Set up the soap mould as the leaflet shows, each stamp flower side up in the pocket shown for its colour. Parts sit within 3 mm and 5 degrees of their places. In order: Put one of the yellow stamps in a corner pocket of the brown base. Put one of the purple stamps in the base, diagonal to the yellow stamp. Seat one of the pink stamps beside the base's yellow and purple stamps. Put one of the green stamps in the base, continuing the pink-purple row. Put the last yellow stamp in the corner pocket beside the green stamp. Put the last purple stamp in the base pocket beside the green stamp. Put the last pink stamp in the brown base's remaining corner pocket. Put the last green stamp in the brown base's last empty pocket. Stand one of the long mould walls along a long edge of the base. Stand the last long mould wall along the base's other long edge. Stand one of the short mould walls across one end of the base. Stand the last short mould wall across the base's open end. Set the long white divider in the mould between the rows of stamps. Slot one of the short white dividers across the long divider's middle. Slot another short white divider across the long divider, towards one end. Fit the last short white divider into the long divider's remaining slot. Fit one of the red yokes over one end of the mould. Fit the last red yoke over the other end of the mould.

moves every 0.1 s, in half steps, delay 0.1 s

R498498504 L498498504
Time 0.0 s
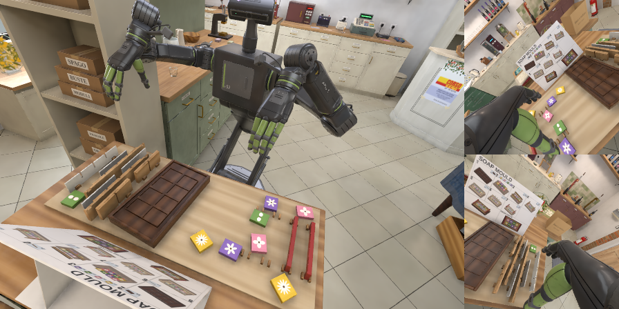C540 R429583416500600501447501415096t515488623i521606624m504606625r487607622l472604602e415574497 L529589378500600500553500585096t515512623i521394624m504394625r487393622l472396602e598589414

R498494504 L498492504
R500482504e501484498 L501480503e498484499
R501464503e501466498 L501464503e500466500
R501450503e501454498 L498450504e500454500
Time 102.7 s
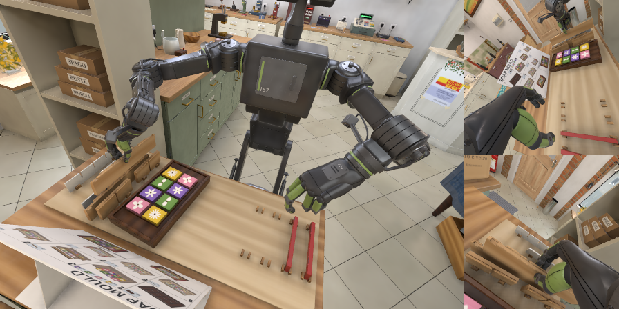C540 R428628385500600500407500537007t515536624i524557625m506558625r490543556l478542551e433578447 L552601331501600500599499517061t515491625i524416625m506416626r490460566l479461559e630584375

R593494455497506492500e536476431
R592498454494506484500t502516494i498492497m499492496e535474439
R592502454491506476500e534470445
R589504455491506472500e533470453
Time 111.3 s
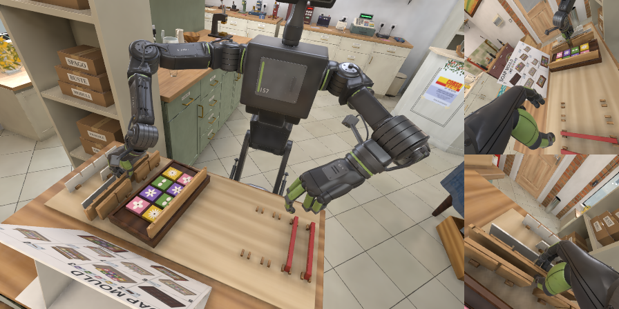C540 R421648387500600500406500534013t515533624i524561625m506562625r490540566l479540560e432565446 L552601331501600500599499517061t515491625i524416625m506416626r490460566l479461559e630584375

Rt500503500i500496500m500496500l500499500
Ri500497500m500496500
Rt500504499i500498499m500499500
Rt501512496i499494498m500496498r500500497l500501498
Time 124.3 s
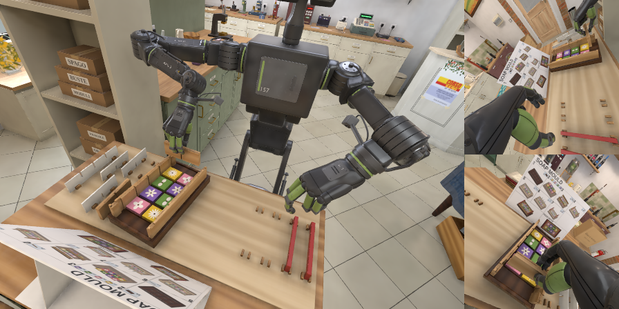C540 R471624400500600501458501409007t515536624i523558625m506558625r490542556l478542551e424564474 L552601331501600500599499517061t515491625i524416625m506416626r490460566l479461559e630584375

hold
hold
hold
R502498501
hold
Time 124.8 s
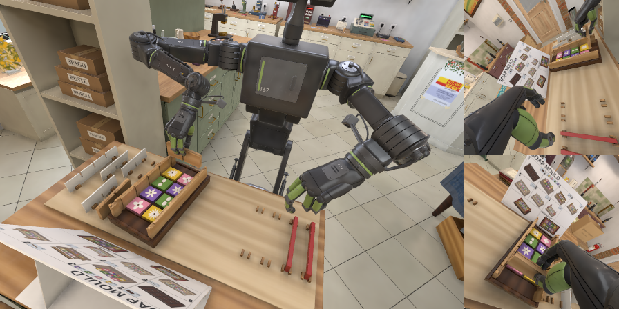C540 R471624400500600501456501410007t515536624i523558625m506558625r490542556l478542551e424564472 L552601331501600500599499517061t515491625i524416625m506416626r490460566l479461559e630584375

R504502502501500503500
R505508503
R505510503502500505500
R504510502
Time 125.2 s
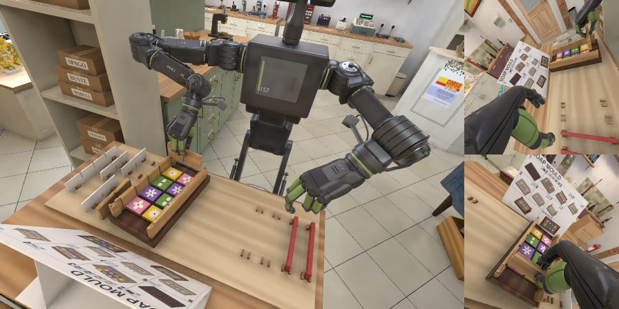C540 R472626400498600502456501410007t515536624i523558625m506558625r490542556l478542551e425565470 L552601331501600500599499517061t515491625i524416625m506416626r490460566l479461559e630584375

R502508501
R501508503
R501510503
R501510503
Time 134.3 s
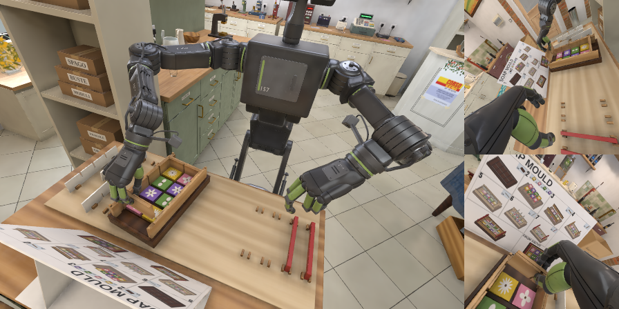C540 R445626348497600499458498409007t515536624i524559625m506558625r490543555l478542551e434566444 L552601331501600500599499517061t515491625i524416625m506416626r490460566l479461559e630583375

R504510502497496505500
R501510503
R501510503
R501508503
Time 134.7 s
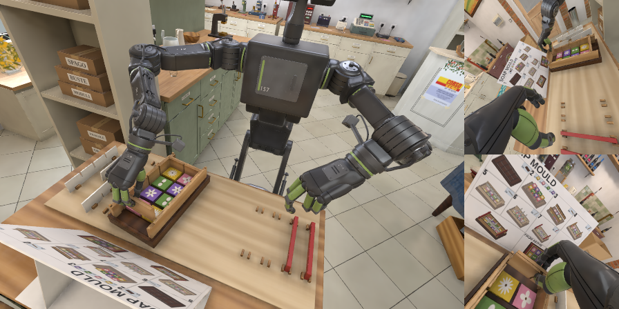C540 R445629348495600498459496409007t515536624i524559625m506558625r490543555l478542551e434567444 L552601331501600500599499517061t515491625i524416625m506416626r490460566l479461559e630583375

R502508501
R501508503
R501508503t499509497
R501508503
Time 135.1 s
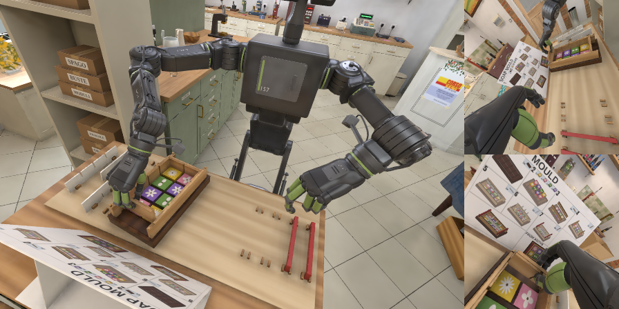C540 R445631348495600498459496409007t515536624i524559625m506558625r490543555l478542551e434568444 L552601331501600500599499517061t515491625i524416625m506416626r490460566l479461559e630583375

R502508501
hold
hold
hold
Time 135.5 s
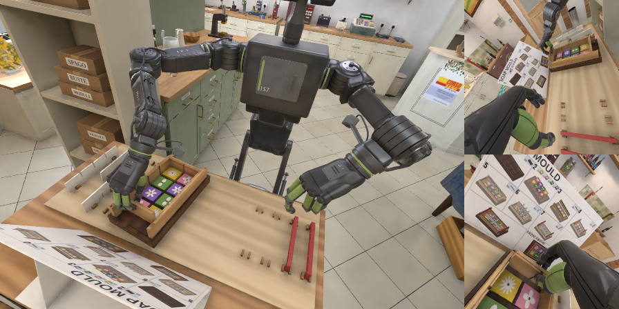C540 R445633347495600498459496409007t514536624i524559625m506558625r490543555l478542551e434569443 L552601331501600500599499517061t515491625i524416625m506416626r490460566l479461559e630583375

R501510503
R501526503
R501538503500502500500
R502538501
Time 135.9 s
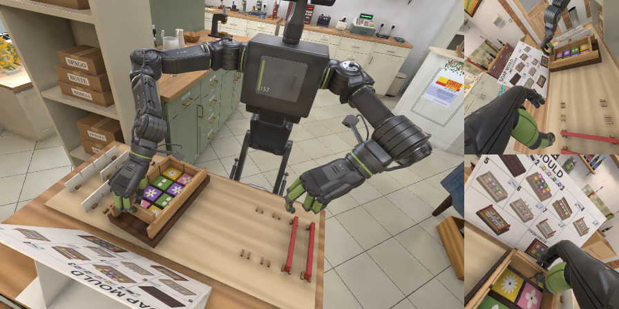C540 R446638348495600498459496409007t514536624i524559625m506558625r490543555l478542551e434571443 L552601331501600500599500517061t515491625i524416625m506416626r490460566l479461559e630583375

R502528501
R501516503t500507498i500497499m500496498
Rt500502499i500499500m500499499
R501500503t500499500i500501500m500501500
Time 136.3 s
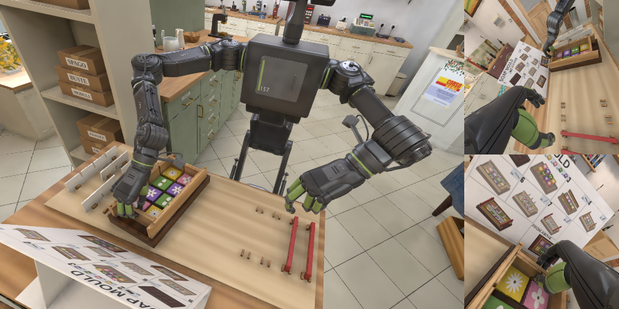C540 R446642348495600498458496409008t514535624i524559625m506558625r490543555l478542551e435574442 L552601331501600500599500517061t515491625i524416625m506416626r490460566l479461559e630583375

Rt500497500i500504500m500503500e502498496
Rt500496500i500505500m500505500
hold
Rt500497500m500505500r500499502l500499501
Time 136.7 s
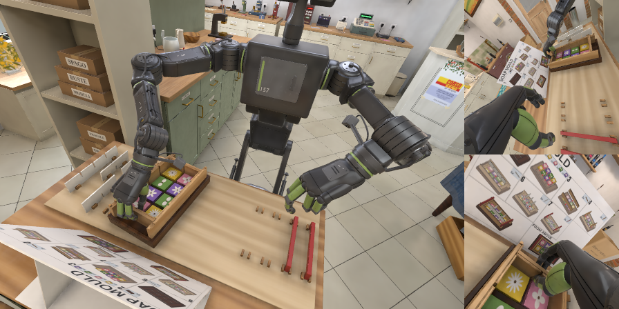C540 R445643348495600498458496409017t514531624i524563625m506563625r490543555l478542551e435573442 L552601331501600500599500517061t515491625i524416625m506416626r490460566l479461559e630583375

Rm500503500r500498506l501498505
Rt501498500i500501500r500498504l500499504
Rr500497504l500500504
Rt501499501i500501501r500498504l501499504
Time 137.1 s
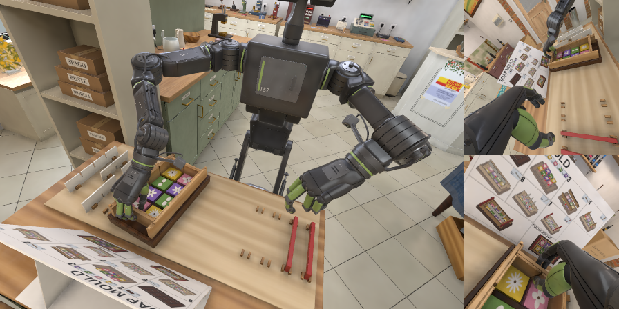C540 R445642348495600498458496409021t515529624i524564625m506565625r490541560l478540555e435573442 L552601331501600500599500517061t515491625i524416625m506416626r490460566l479461559e630583375

Rl501499504
hold
R502496501r500500502l500500502
R502486501
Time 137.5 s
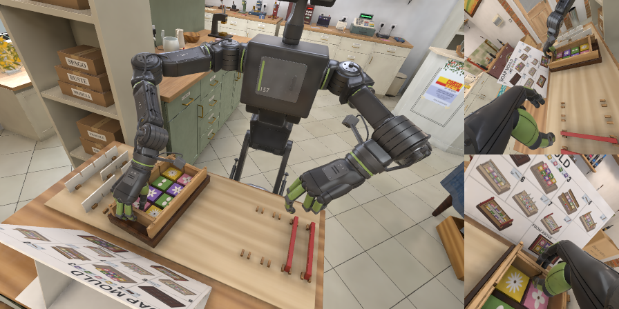C540 R445642348495600498458496409022t515529625i524565626m506565625r490539564l479539559e435573442 L552601331501600500599499517061t515491625i524416625m506416626r490460566l479461559e630583375

R498472504498502499500r500501501
R485456517498514499500r500501501
R471450535498528499500t500502500i500499500
R451462554499540497500t500506498i500496499m500498499r500500499l501500499e481482535
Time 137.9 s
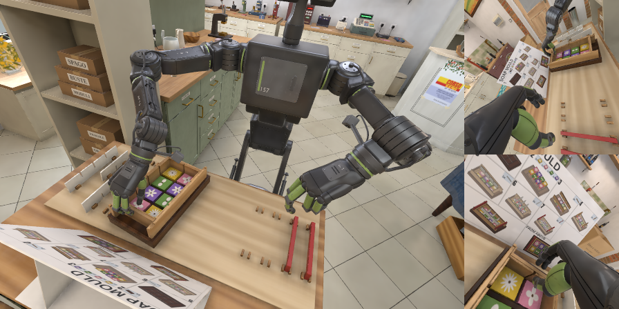C540 R442635351495600497449495414021t515529625i524565626m506565625r490540566l478539560e433570446 L552601331501600500599500517061t515491625i524416625m506416626r490460566l479461559e630583375

R434482571499548497500t500501500i500499500m501500500r500500501l501500500e480486539
R427496577499552497500m500498500
R429502577500554496500r500500501
R428502575500554496500
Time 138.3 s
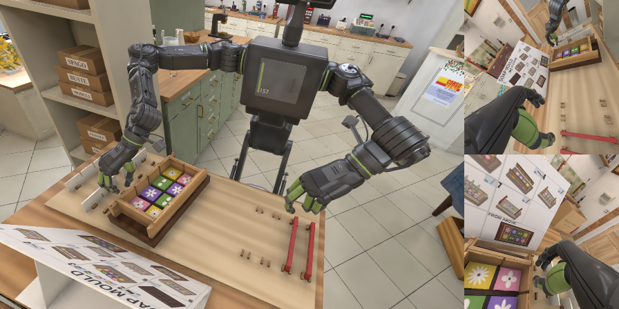C540 R427633366497600498421496439018t515530625i524564626m506564625r490540566l479539560e428569456 L552601331501600500599499517061t515491625i524416625m506416626r490460566l479461559e630584374

R428508575501554498500
R429510577501554498500e491502533
R430510576501554498500e493498530
R430512576501554498500e495502526
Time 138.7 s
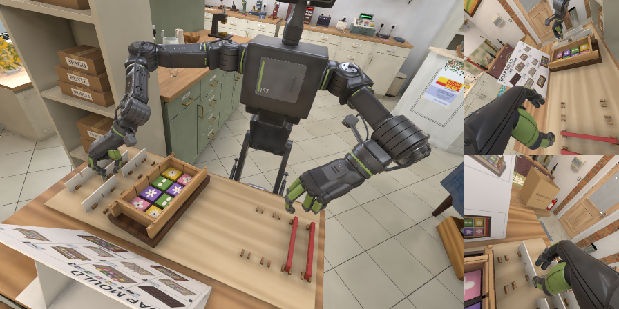C540 R411635382498600499403498475018t515530625i524564626m506563625r490540566l479539560e426569464 L552600331500600500599500517061t515491625i524416625m506416626r490460566l479461559e630583375

R430516576502554496500e495502524
R430516576501552498500
R432516572501552498500
R443518562503546499500
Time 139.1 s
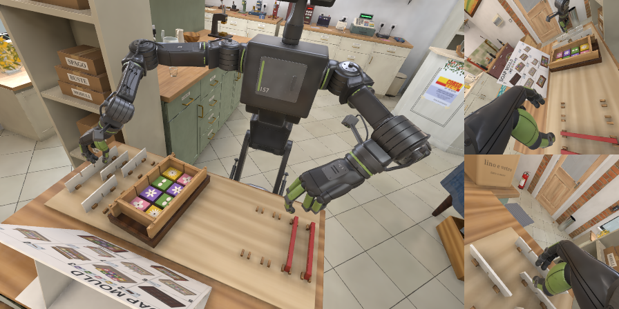C540 R396639398500600500401500514018t515530625i524564626m506563625r490540566l479539560e425570469 L552601331501600500599499517061t515491625i524416625m506416626r490460566l479461559e630584375

R458516549503536499500
R475512530500522500500
R489506515500512500500
R497502505
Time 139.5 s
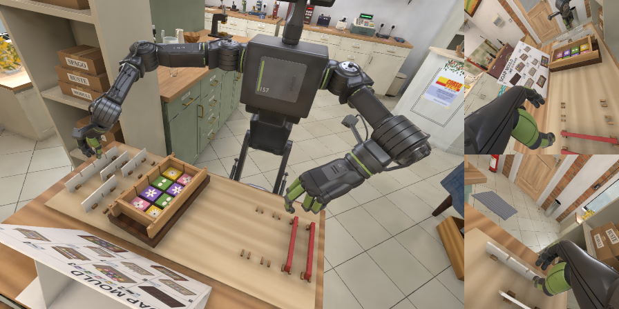C540 R389642405501600500406501533018t515530625i524564626m506563625r490540566l479539560e425572470 L552601331501600500599499517061t515491625i524416625m506416626r490460566l479461559e630583375

hold
hold
hold
R504518500
R506536501
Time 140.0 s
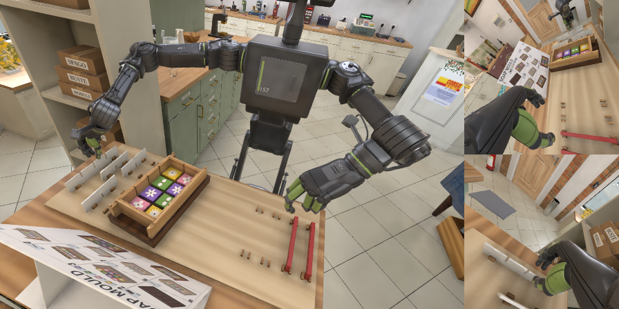C540 R388643405501600501406500533018t515530625i524564626m506563625r490540566l479539560e425572469 L552601331501600500599499517061t515491625i524416625m506416626r490460566l479461559e630583375

R506534501
R504522502499500502500t500506500i500494500m500496501
hold
R504500502t500506500i500494500m500495500
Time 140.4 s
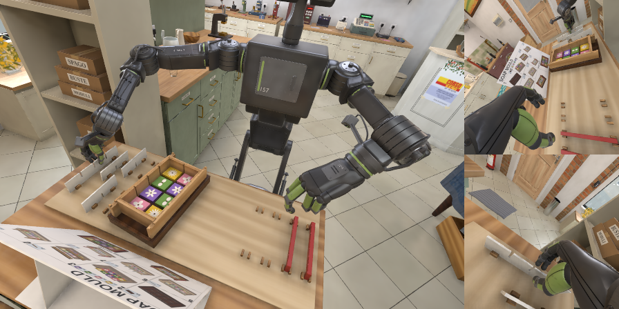C540 R389650405500600501406500533013t515533625i524561626m506561626r490540566l479539560e425575468 L552601331501600500599499517061t515491625i524416625m506416626r490460566l479461559e630583375

Rt500506500i500494500m500494500
Rt500505500i500494500m500494500
Rt500506500i500493500m500494500
R502494501t500503499i499497499m500498499
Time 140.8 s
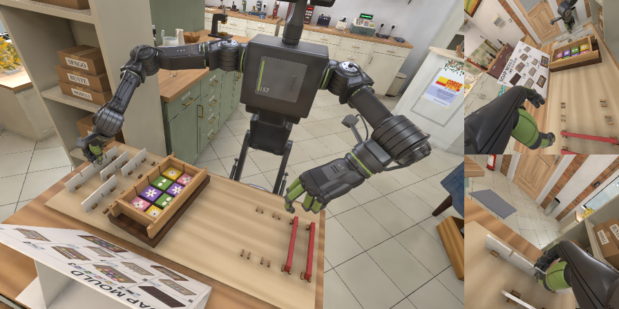C540 R389650405500600500406500533002t515538625i524555626m506555626r490540566l479539560e425575468 L552601331501600500599499517061t515491625i524416625m506416626r490460566l479461559e630583375

R502484501t501508497i499496498m500498498r500500499l500500499
R502472501500496500500t501513495i498495497m500496497r500500497l500500497
R507454499500476500500t501514495i498494497m500495497
R512438497500452500500t501512496r500500497l501500497
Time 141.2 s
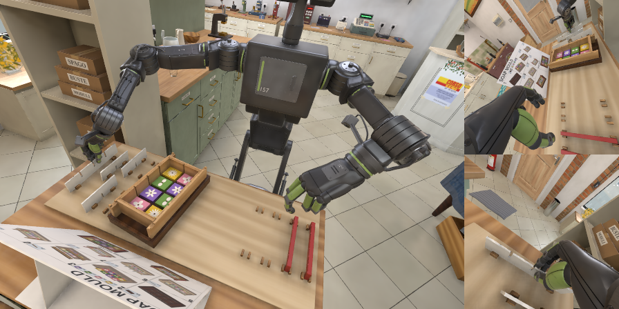C540 R389647404500600501405500530000t515540625i524554626m506554625r490540564l479539558e425573471 L552601331501600500599499517061t515491625i524416625m506416626r490460566l479461559e630583375

R521434492500438500500i499493498r500500497l501500497e493472558
R533440486500432500500r500500497e495474553
R544448481500430500500
R551456475500432500500r500500497l500500498
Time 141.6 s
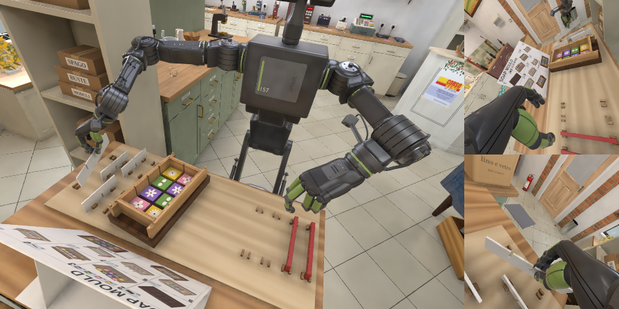C540 R394634402500600501401500484000t515540624i524554626m507554625r490540561l479539555e424568483 L552601331501600500599499517061t515491625i524416625m506416626r490460566l479461559e630583375

R555464472500432500500
R557470471498430499500
R559476472498430499500r500501498l500501498
R562480471500430500500
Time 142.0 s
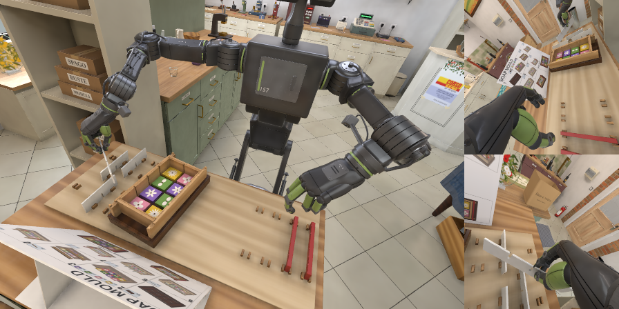C540 R406627396500600500422500437000t515540625i525554626m507554625r491540559l479539553e424567489 L552601331501600500599499517061t515491625i524416625m506416626r490460566l479461559e630583375

R563484469500430500500
R563486468501430498500t502512496r499501499l500501499
R563488468501430498500
R563492469498430499500
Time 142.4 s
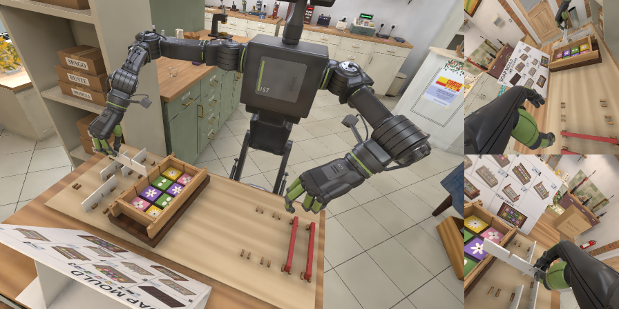C540 R419624389500600501464501407000t515540625i525554626m507554625r490541557l479541551e424567487 L552601331501600500599499517061t515491625i524416625m506416626r490460566l479461559e630583375

R563494469498432499500r500502499l500501500e496496470
R563494469500430500500e498496457
R563496468500430500500e497498450
R564500470500430500500
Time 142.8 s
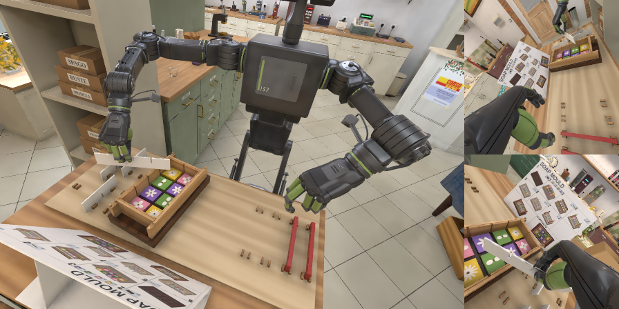C540 R432623382500600501515501401000t515540625i525554626m507554625r490543556l478542551e424566479 L552601331501600500599499517061t515491625i524416625m506416626r490460566l479461559e630583375

R564500470500430500500
R563500469500430500500
R563502468498430499500
R563506469498432499500
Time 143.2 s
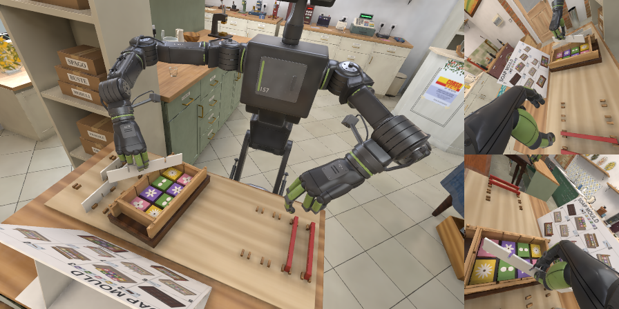C540 R445624375500600501562501421000t515540625i525554626m507554625r490543556l478542551e426569465 L552601331501600500599499517061t515491625i524416625m506416626r490460566l479461559e630583375

R554506474500442500500
R541506482500454500500e521506435
R527504490500470500500
R515502496500484500500
